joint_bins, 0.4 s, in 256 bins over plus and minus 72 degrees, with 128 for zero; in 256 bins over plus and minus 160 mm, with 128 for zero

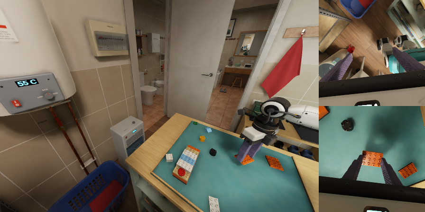R joints 74 99 -76 111 -89 87 15, 322 -507 66, 1 -1 -100, -4 -100 1, 56. L joints 12 121 34 125 -37 103 -132, 232 293 324, 0 0 -100, 0 -100 0, 128. Torso joints 364. Base. Head -20 29. Camera 156 -30 500, 83 -29 -48, -34 -94 0

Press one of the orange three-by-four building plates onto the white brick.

129 107 137 144 127 140 199 87 128 128 128 128 128 128 128 255 128 128 128 128 128 128
